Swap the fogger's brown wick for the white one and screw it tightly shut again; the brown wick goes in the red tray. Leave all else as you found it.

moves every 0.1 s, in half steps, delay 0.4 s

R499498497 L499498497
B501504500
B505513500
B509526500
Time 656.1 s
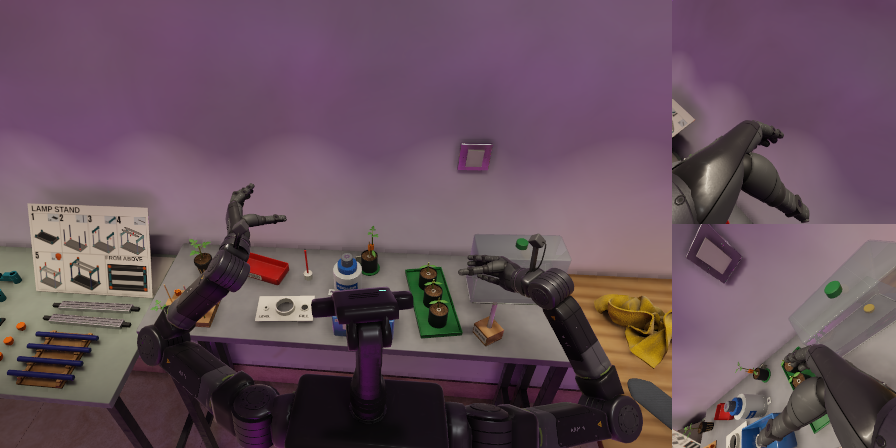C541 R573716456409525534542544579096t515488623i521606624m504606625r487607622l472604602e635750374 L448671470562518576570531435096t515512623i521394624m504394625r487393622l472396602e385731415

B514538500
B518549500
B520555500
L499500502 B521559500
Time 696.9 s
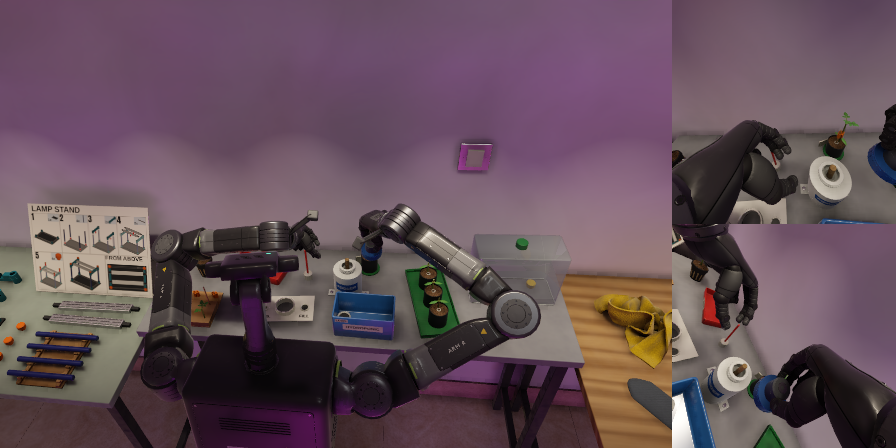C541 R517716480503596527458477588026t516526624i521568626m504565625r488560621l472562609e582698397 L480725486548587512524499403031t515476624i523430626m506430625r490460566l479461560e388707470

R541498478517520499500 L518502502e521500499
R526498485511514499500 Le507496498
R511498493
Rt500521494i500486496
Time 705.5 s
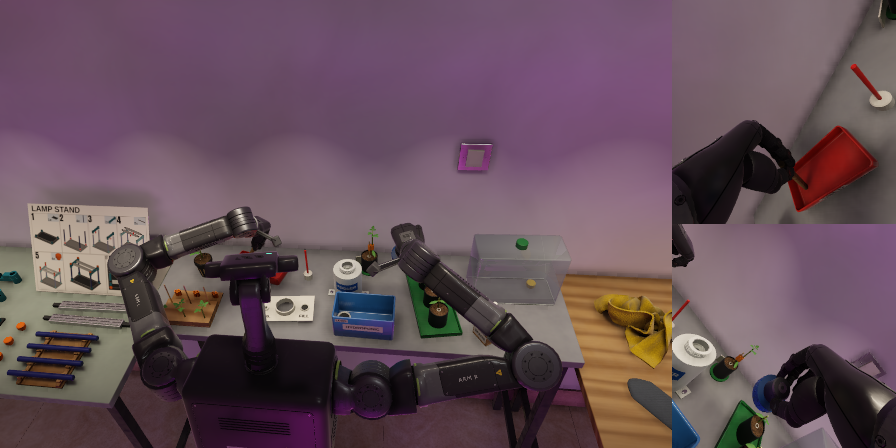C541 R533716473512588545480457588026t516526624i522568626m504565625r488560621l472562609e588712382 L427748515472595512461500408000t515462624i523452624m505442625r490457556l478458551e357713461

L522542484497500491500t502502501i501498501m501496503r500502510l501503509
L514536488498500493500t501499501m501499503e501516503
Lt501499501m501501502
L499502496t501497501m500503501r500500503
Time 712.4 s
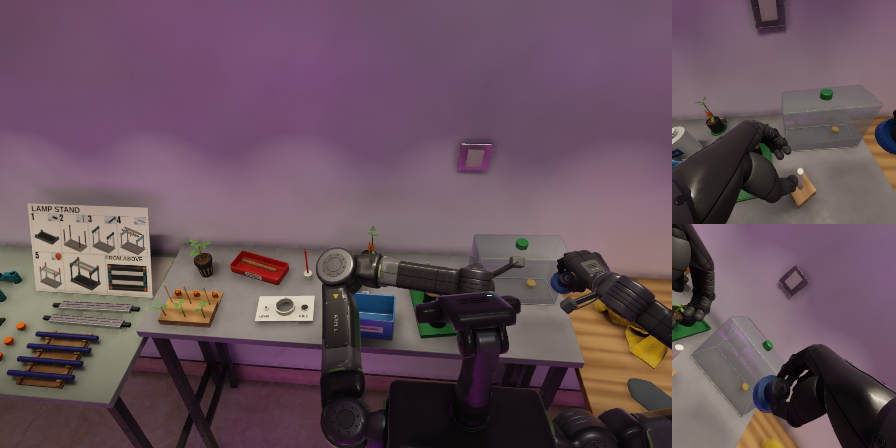C541 R630716443512588546480457588026t515525624i521567626m504565625r488560621l472562609e686712352 L585727444549586510520500402030t515476625i523431625m506431626r490460566l478461559e492699437

L504512499t500501500i500499501m500499500
L508528501
L512540502i500499500
L512540502
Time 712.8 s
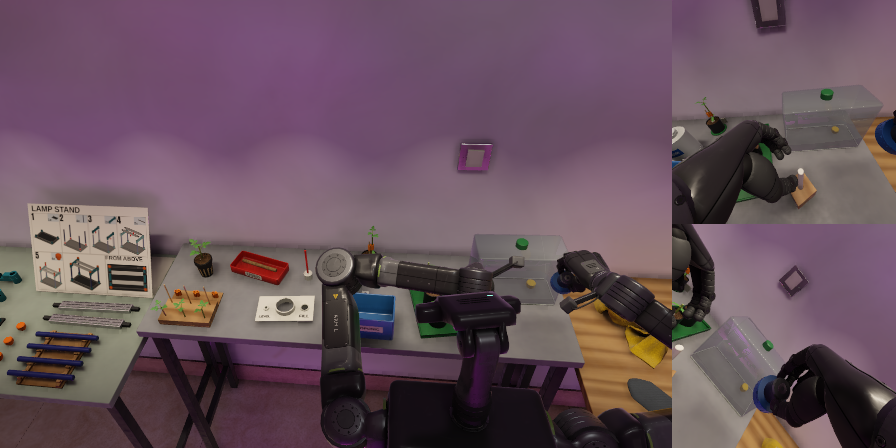C541 R630716443512588546480457588026t515525624i521567626m504565625r488560621l472562609e686712352 L585727444549586510520500402030t515476625i523431625m506431626r490460566l478461559e492699437

L512540502
L513540500500502500500
L512536502
L508528501
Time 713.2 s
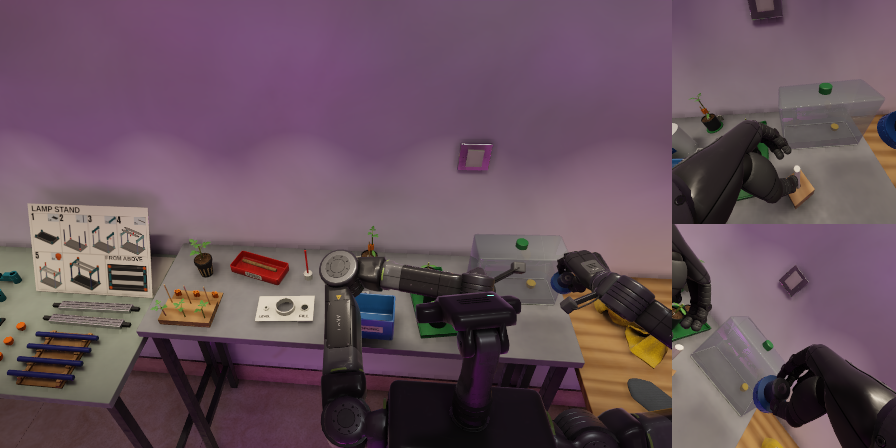C541 R630716443512588545480457588026t515525624i521567626m504565625r488560621l472562609e686712352 L588735445549586510520500402031t515476625i523430625m507430626r490460566l478461559e494703438

L504516499
hold
hold
hold
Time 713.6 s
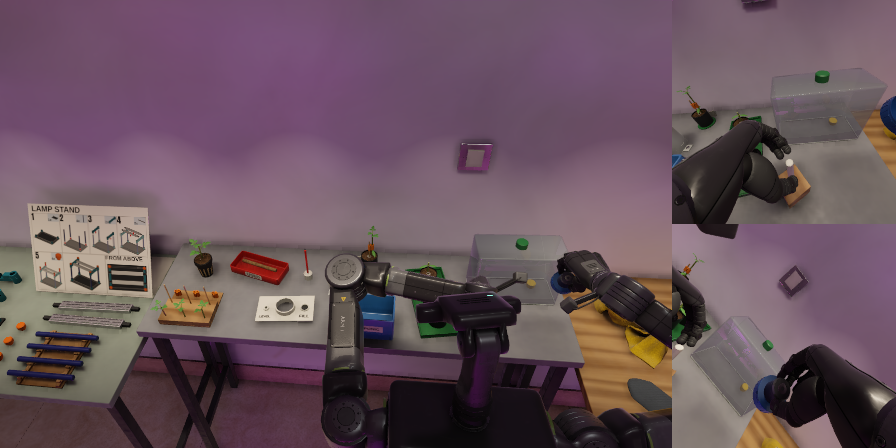C541 R630716443512588546480457588026t515525624i521567626m504565625r488560621l472562609e686712352 L590742445549587509519500402032t515476625i523430625m507430626r490460566l478461559e496707440

Lt500494500i500504500m500506500
hold
Lt500494499i500504500m500506499
Lt500495499i500504500m500506499
Lt500496500i500504500m500506500
Li500504500
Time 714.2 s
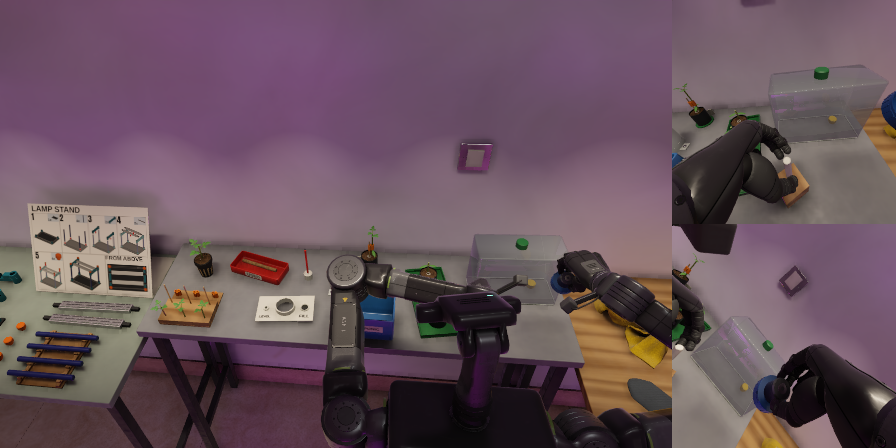C541 R630716443512588546480457588026t515525624i521567626m504565625r488560621l472562609e686712352 L590743445549587509519500402027t515474625i523431625m507433626r490460566l478461559e497708440

Lt500497500i500505500m500505500
Lt500496500i500505500m500505500
Lt500495500i500505500m500505500
Lt500496500i500505500m500505500
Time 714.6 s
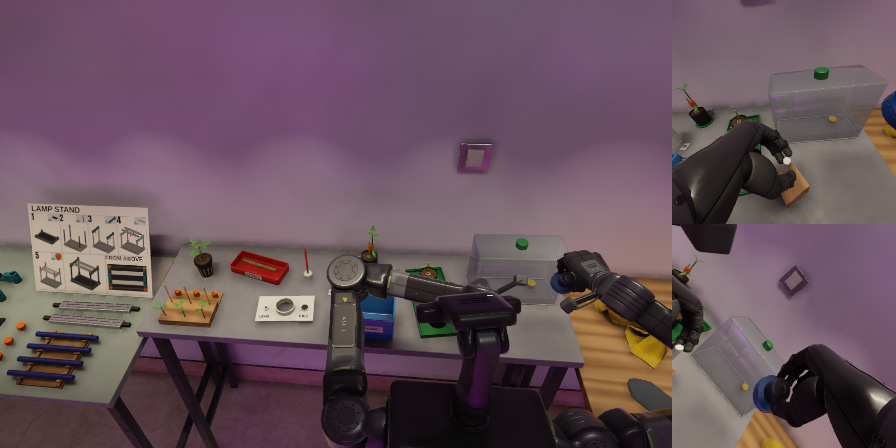C541 R630716443512588546480457588026t515525624i521567626m504565625r488560621l472562609e686712352 L590743445549587509519500402014t515468624i523436625m507440625r490460566l478461559e497708440

Lt500501500i500503500m500501500
Lt501495498i500502499m499503498
Lt501489496i499503498m499505497r500500497l500499498
Lt502485495i499505498m499506497l501500497
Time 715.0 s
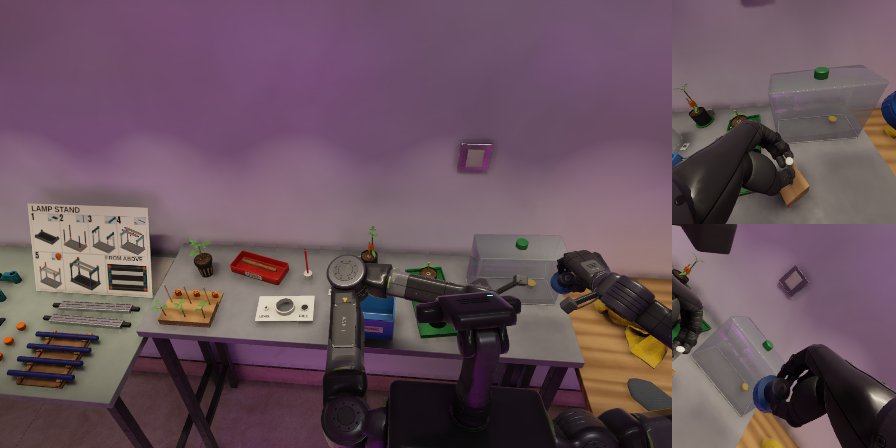C541 R630716443512588546480457588026t515525624i521567626m504565625r488560621l472562609e686712352 L590743445549587509519500402006t515465625i524442626m507445626r490460566l478461559e497708440

L496488499r500500497l501499497e501486496
L496470499t501488496i499506498r500500497l501499498
L498448499i498509497r500500497l501500498
L499432497t502493498i498509497r500500497l500500498
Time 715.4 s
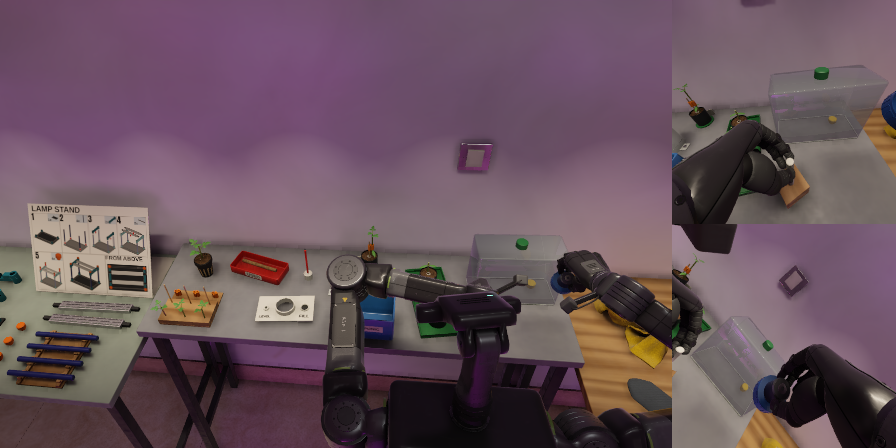C541 R630716443512588546480457588026t515525624i521567626m504565625r488560621l472562609e686712352 L590743445549587509519500402004t515464624i524442625m506446625r490460564l478461558e497708440

L499422497t502495499i498508497m501500500r500500497l500500498
L498412499502500501500l500500498
L499404504501500503500i498507498r500499497l500499498e509446480
Rt503522494m501493498 L500396506501498504500t503493498l500499498e508426469
